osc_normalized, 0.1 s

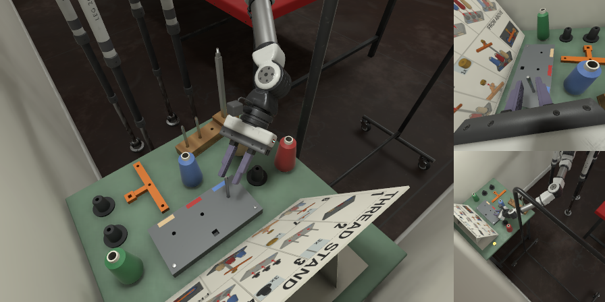R 894 -288 880, 14 -79 -59, -98 -18 1, 26. Base. Camera 1135 -504 1379, -46 41 -79, 72 69 -7

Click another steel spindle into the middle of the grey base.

[-0.019, 0.012, 0.106, 0.000, -0.002, 0.016, 0.42, 0.000, 0.000, 0.000]
